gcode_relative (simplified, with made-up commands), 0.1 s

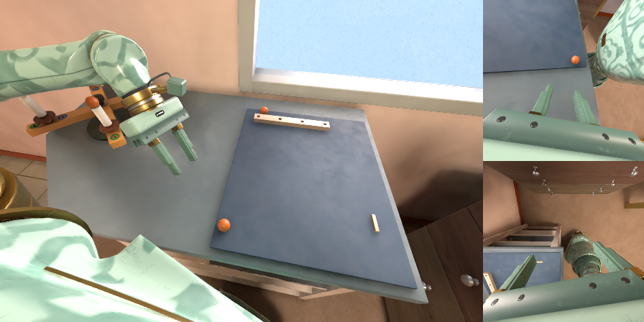R 389 -362 257, 0 0 -100, -84 -54 0, 110. L 323 267 113, -13 -54 -83, -99 1 15, 40. Base. Head 30 52. Camera 171 38 432, 53 31 -79, 50 -87 0

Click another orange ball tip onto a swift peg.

T2 G91 G1 X-3.8 Y-12.4 Z-5.0 A-1.0 B-0.7 C-4.0 S39.6
